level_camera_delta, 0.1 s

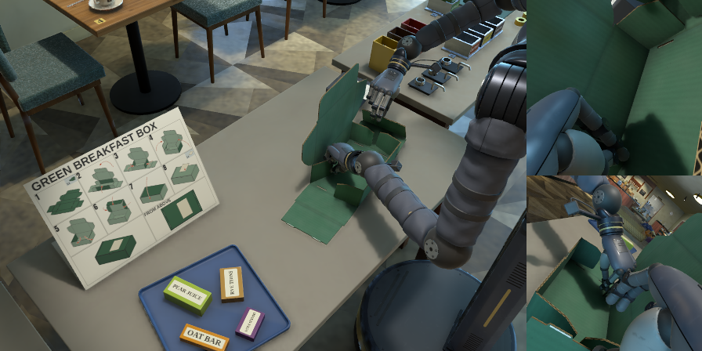R 356 947 1164, -23 92 -31, -54 -38 -75, 48, tips 15 14 124, 23 77 125, 6 77 126, -10 40 66, -21 39 60. L 212 1040 1024, -31 93 20, 13 25 -96, 0, tips 8 -44 121, 19 -36 120, 3 -54 126, -10 -44 56, -22 -42 51. Base. Camera 1071, 0 72 69, 100 0 0

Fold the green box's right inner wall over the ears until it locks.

R509490510500500500483t500512500i500495500m500495500r499500500l500500500 L500504499500500499501t509477489i499504498m503516491r500500499l501501500 B500500500
